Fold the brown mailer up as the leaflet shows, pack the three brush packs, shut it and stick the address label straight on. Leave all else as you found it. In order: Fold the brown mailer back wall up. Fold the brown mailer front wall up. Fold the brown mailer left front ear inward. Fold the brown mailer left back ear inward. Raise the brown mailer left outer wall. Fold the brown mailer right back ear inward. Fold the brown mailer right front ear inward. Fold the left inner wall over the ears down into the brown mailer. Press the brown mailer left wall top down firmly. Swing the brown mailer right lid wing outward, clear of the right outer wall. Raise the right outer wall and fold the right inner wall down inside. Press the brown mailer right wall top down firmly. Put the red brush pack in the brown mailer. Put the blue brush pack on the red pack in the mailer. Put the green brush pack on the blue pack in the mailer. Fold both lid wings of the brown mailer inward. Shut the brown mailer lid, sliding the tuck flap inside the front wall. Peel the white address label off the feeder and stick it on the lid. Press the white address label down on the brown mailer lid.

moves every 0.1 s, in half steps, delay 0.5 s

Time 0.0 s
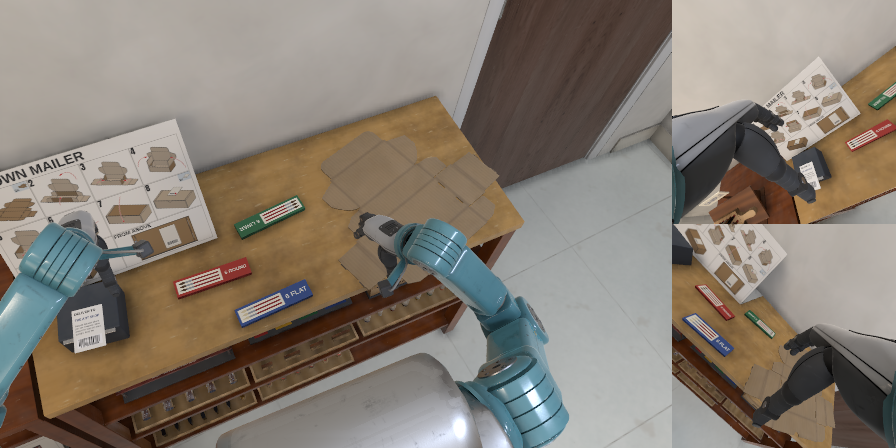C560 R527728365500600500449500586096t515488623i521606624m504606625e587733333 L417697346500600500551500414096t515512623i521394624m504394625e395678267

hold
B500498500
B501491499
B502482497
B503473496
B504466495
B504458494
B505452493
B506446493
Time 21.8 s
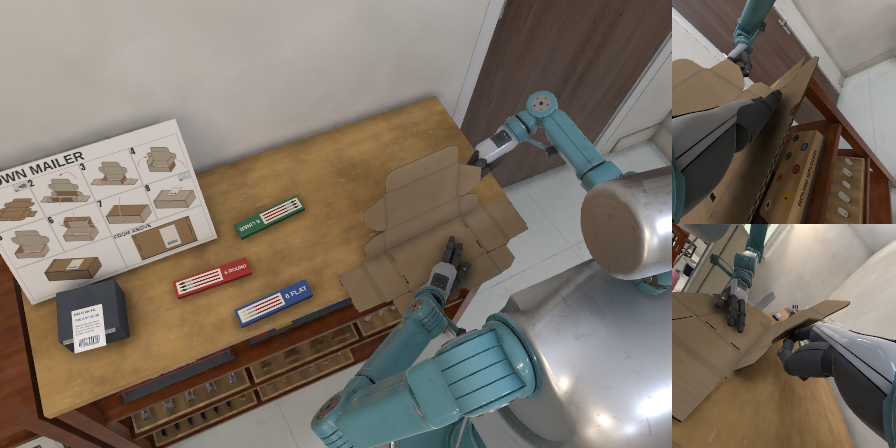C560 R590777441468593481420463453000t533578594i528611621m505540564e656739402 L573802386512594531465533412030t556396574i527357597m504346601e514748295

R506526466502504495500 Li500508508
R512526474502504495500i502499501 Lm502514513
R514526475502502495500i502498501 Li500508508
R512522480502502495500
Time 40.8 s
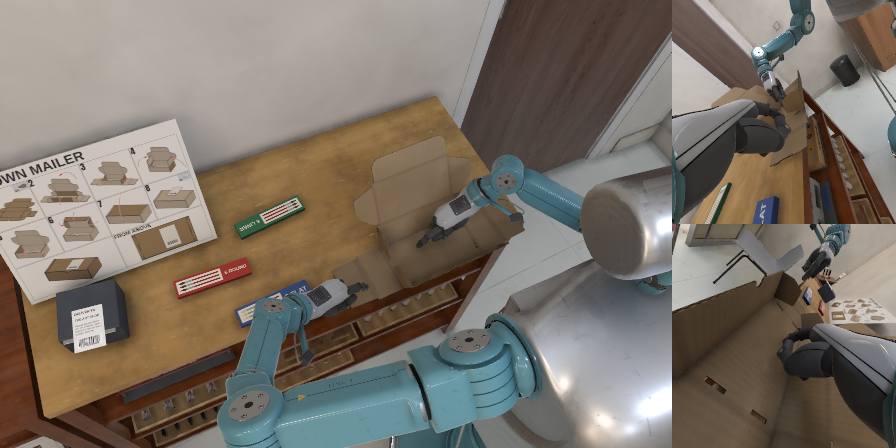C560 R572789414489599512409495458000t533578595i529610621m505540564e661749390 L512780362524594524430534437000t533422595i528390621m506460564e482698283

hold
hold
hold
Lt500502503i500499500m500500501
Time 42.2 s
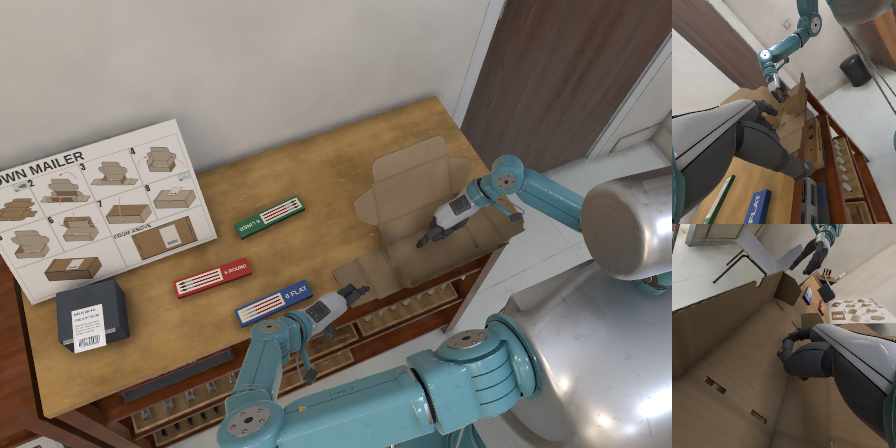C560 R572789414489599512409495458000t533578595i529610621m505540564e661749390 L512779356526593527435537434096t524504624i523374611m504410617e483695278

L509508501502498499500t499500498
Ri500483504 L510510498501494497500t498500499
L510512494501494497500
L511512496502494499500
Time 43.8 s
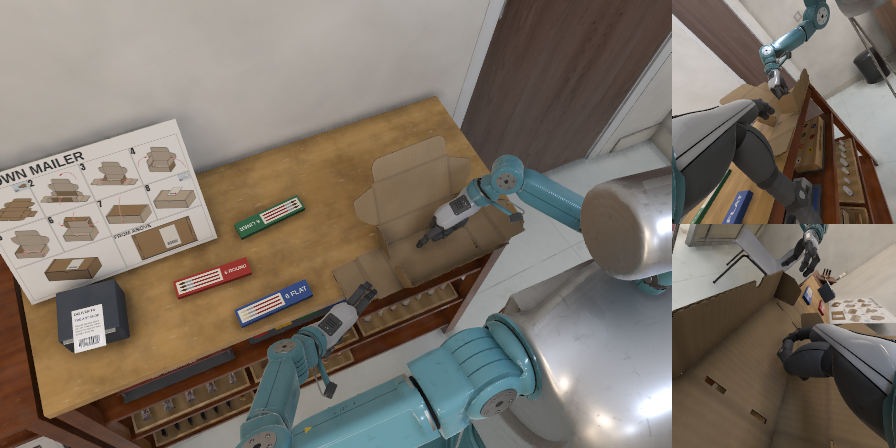C560 R572789414489599512409495458000t533578595i529610621m505540564e661749390 L518785354525591533444541428096t515536607i521371607m504369608e488703271

L523578509e580584495
L513574523500496500500e557574521
L507552536e534556532
L506528543e515540533
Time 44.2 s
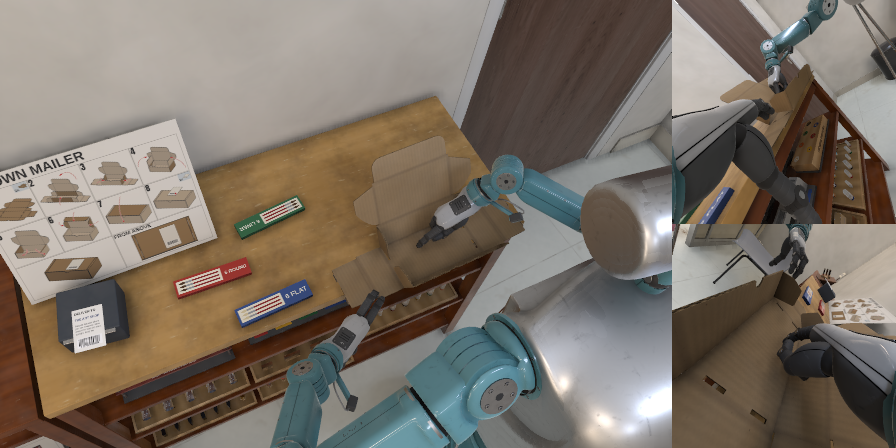C560 R572789414489599512409495458000t533578595i528610621m505540564e661749390 L527794350522588542457547423096t515536607i521371607m504369608e503720258

Ri500483505 L502506540e497518527
L497488531
L493472515
L491468504
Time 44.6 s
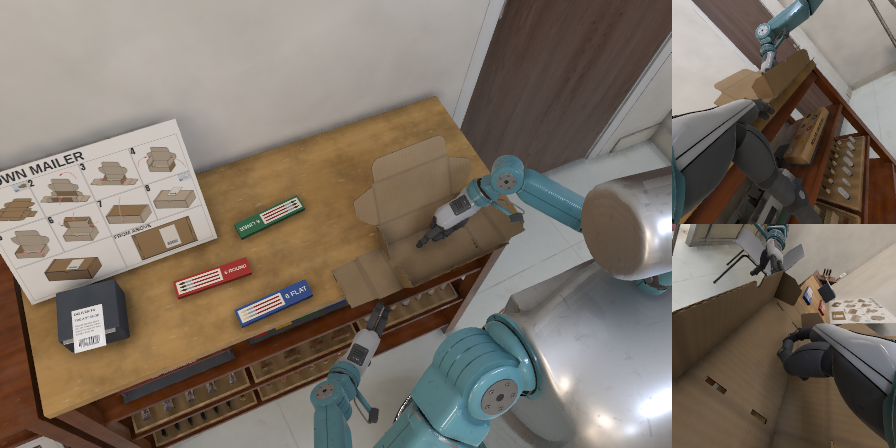C560 R572789414489599512409495458000t533578595i528610621m505540564e661749390 L531810353520587545464550421096t515536607i521371607m504369608e517736261

hold
Ri500482504 L498494501
hold
Lm499499499
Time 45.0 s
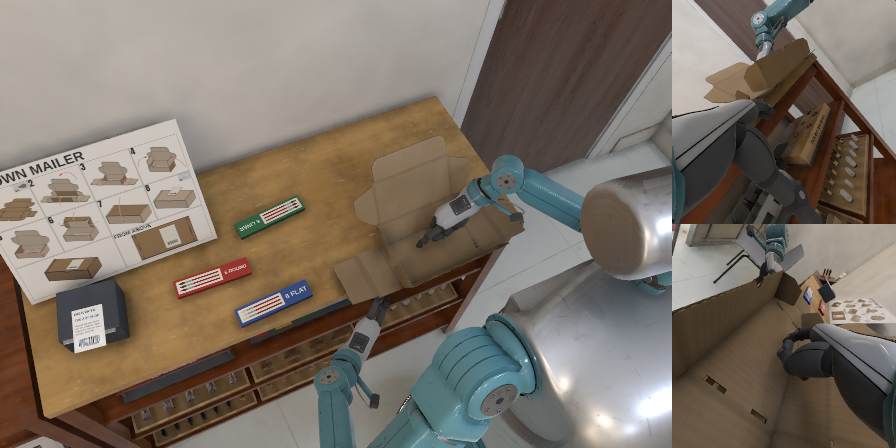C560 R573789414489599512409495458000t533578595i529610621m505540564e661749390 L532810360520587545464549421096t515536607i521371607m505370608e515738264

L499494503t500496504i500504504m499504504
L498482505500504500500t500490508i500509508m500509508
L498468507500508500500t500488510i500512510m500512510
L497464508500510500500t500490508i500514510m500513509
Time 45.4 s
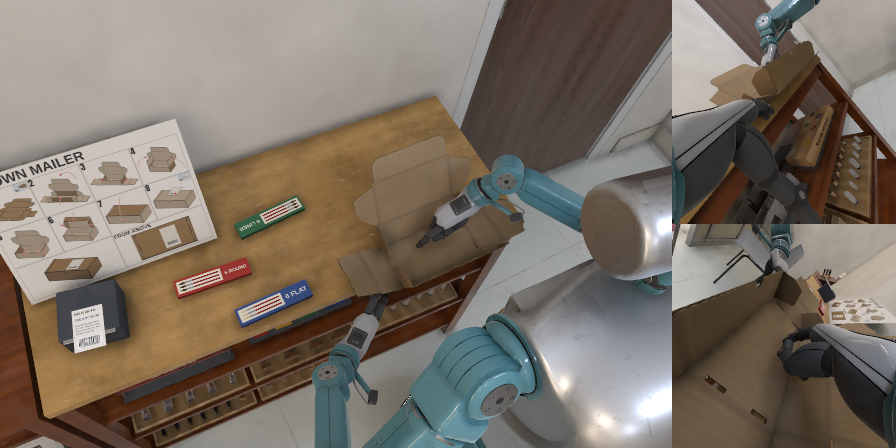C560 R573789414489599512409495458000t533578595i529610621m505540564e661749390 L531807360520587545464549421096t515536607i521371607m505370609e513736263

L497464510500510500500t500493504i500514509m500513508
L498466511500512500500t500495502i500514507m500512506
L499466513499514498500t500496502i500514506m500512504e463474521
L500468517499516498500t500496503i500513503m500511502e462476525
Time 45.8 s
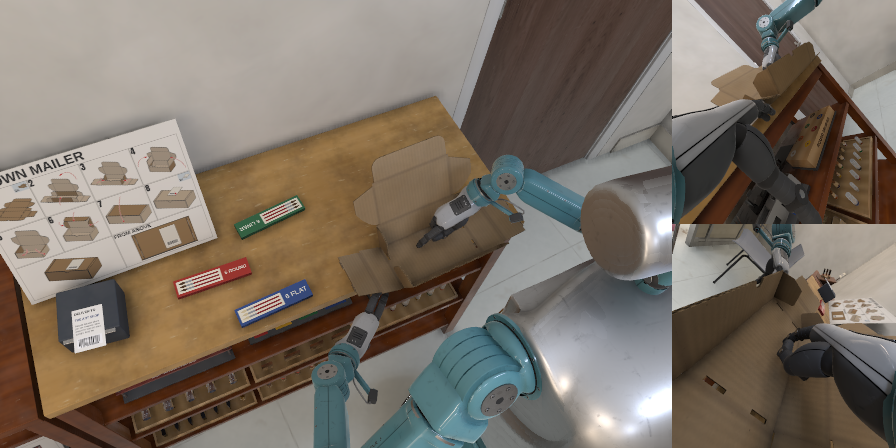C560 R572789414489599512409495458000t533578595i529610621m505540564e661749390 L530805360521587545463549421096t515533610i521374611m504374613e512735263

L499470520500518500500t500494504m500511500e468482527
L499472520500520500500t500492504i500510500m500511500e475488529
L502474521500520500500t500489504i500510500m500511500e479490529
L502478523500518500500t500486503i500511500m500512500e482496531
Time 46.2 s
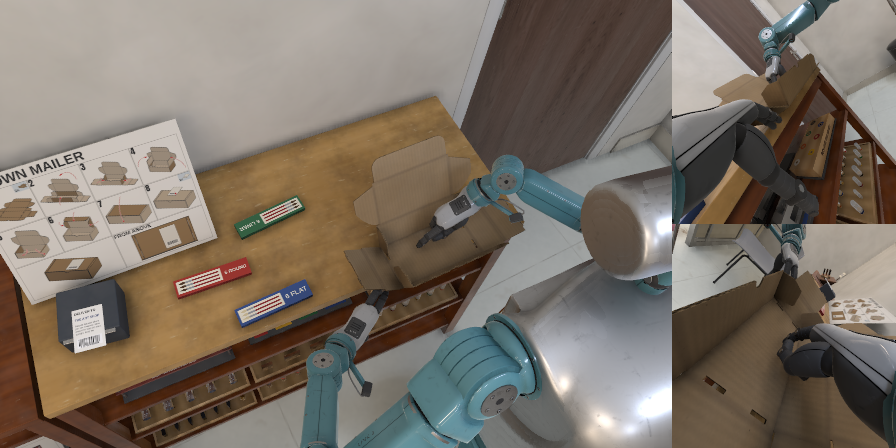C560 R572789414489599512409495458000t533578595i529610621m505540564e661749390 L530797362524587543456549425096t515521618i521393623m504393625e503728266

L503482525500516500500t500488502i500510500m500505500e486500531
L505484524499516498500t500489500i500503500m500505500e488502530
Ri500483505 L505484524500516500500t500491500i500504500
L505484524500516500500t500491500
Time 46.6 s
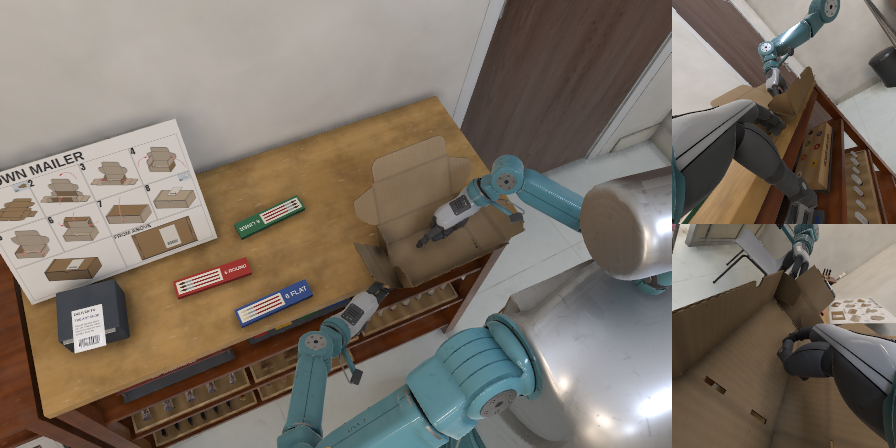C560 R572789414489599512409495458000t533578595i529610621m505540564e661749390 L530790366530587539446549432091t515514622i521407626m504408626e497725272

L503482525500514500500t500491500
L502478523500514500500t500496500i500504500m500502499
Ri499484504 L500476522500514500500t501483498i500514498m500507498
L499472524500512500500t502469494i500522495m500511497
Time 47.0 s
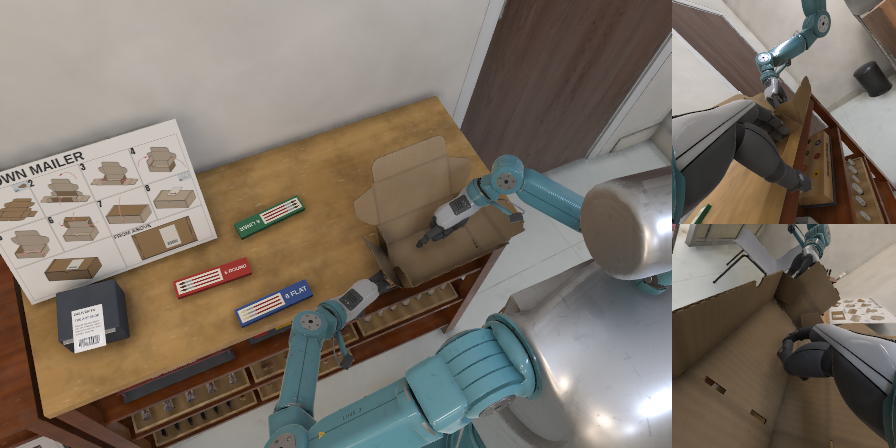C560 R572789414489599512409495458000t533578595i529610621m505540564e661749390 L531787370535587535439549438068t515500625i521417626m504417626e495725277

L499470524500512500500t500500499i501496500m500497501
L500470523498512501500t499510501m500492502
L500470523498510501500t499517502m500489502
L502468523500508500500m499492500
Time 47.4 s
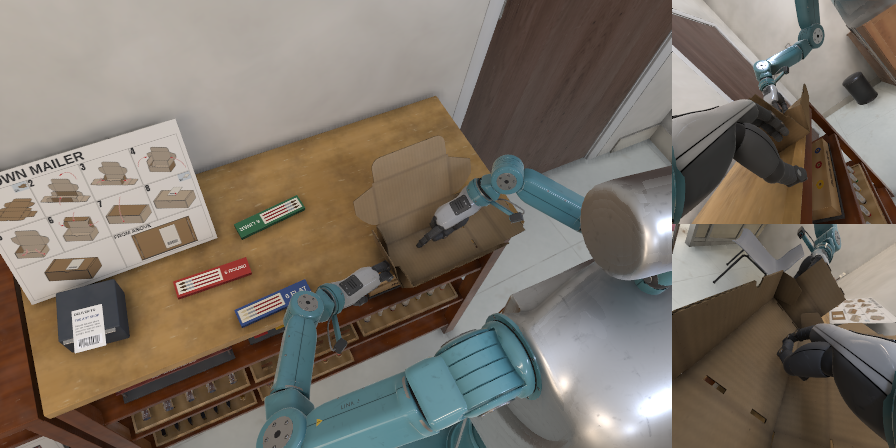C560 R573789414489599512409495458000t533578595i529610622m505540564e661749390 L532782375538587531432549446054t515490625i521421626m504421625e493726285

L505470524499508498500
L507474525499508498500
L510480526500508500500m500498500
L514488527500506500500
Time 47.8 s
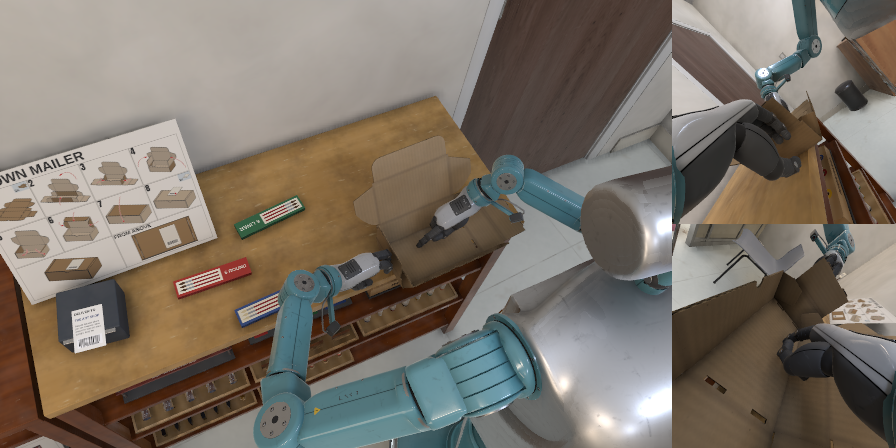C560 R573789414489599512409495458000t533578595i529610622m505540564e661749390 L532776379541587528428549452041t515480624i521425625m504423625e492726290

Ri500483503 L518496525500506500500m501500500
L520504524502506499500e506508532
L523508526501506497500m500501500
L522512524502506495500
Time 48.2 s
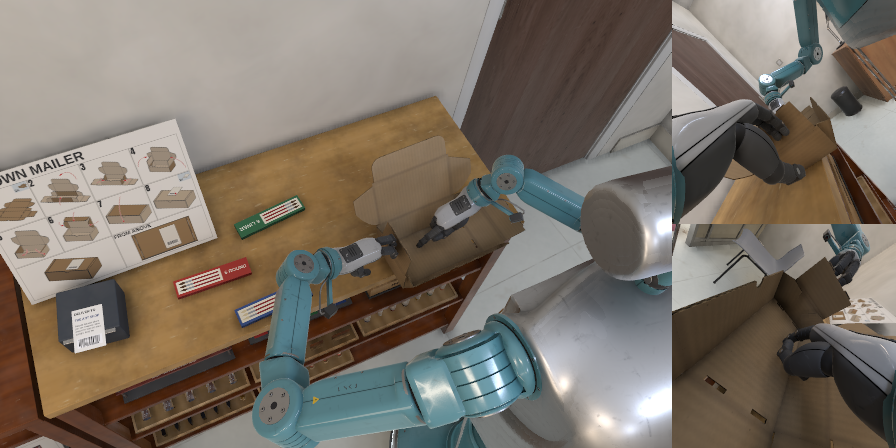C560 R573789414489599512409495458000t533578595i529610622m505540564e661749390 L533769385543587525425549456054t515487624i521420625m504416625e491726297

Ri500482504 L523514521503504492500m499501501
L524518517503502492500i499499500
L516514509i499498500
Ri500482505 L490488491497500508500
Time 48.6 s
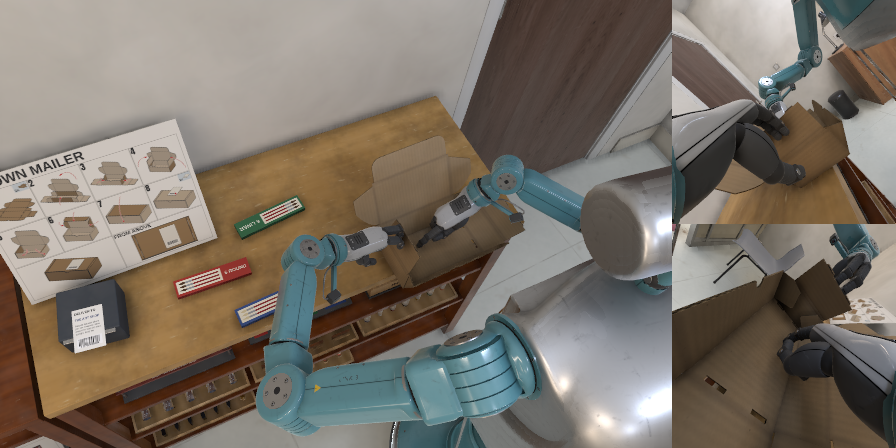C560 R572789414489599512409495458000t533578595i529610621m505540564e661749390 L537768390545586523423550460054t515487624i521420625m505417625e493729304

L467464476491498521500
L461450470485496529500
L467446476484494532500
Ri500483505 L484442487482496532500m501500499
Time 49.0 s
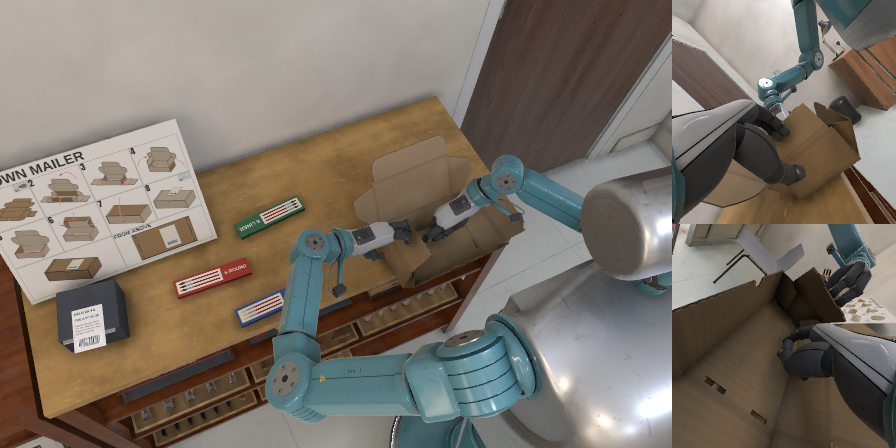C560 R572789414489599512409495458000t533578595i529610621m505540564e661749390 L542771393550583524425555464052t515487624i521420625m504420625e496733307

L501442497482498532500
L513440506482500532500
L516446509483500528500
L511470506489500517500
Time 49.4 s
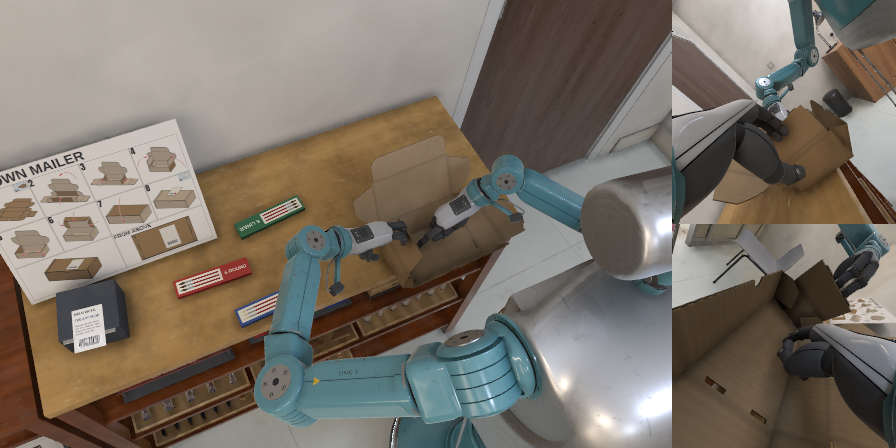C560 R572789414489599512409495458000t533578595i529610621m505540564e661749390 L535763388535592518418540459054t515487624i521419625m504419626e488721303

L503492503
hold
Ri499483504
R512514504 Lt500496500i500504500m500503500
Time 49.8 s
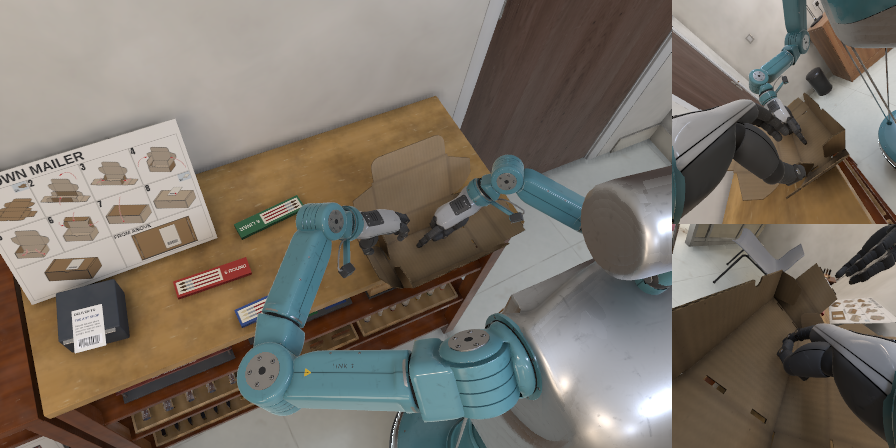C560 R573789414489599512409495458000t533578595i529610622m505540564e661749390 L535751387512599506412513454054t515487624i521419625m504419625e485713310

R523486509503500490500 Lt500495500i500505500m500505500
R538464515501500491500 L511502506t500495500
R561466526495500498500i500494501 L548508525500500506500t500496500i500505500m500504500
R584482534490500502500i500508498 L579514538500500511500t500496500i500505500m500504500
